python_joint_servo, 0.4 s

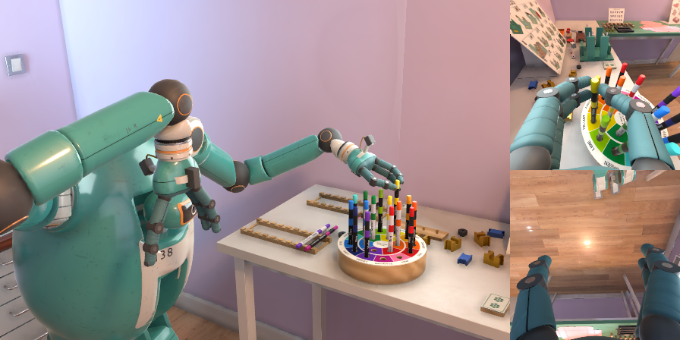R joints 108 78 -60 129 122 -99 0, 302 -189 335, 0 0 -100, 18 98 -1, 126, tips 0 -75 146, 12 74 147, -12 74 147. L joints 4 50 35 96 89 -58 49, 486 532 196, 88 -30 -36, -33 -94 -2, 7, tips 0 12 146, 12 -12 146, -12 -12 147. Torso joints 476. Base. Camera 829 -924 764, -44 84 -33, 89 45 -5
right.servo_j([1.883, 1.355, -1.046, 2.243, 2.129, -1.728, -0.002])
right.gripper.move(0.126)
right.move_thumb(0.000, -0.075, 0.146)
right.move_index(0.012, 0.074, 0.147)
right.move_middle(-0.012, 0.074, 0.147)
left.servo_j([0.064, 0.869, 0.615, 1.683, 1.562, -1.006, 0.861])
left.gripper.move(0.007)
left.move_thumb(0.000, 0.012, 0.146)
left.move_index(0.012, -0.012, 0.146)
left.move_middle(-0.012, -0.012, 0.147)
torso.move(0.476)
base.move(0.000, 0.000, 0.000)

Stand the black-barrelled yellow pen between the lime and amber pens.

left.servo_j([0.103, 1.070, 0.467, 1.661, 1.443, -1.143, 1.089])
left.gripper.move(0.000)
left.move_thumb(0.000, 0.006, 0.143)
left.move_index(0.012, -0.008, 0.144)
left.move_middle(-0.012, -0.008, 0.145)
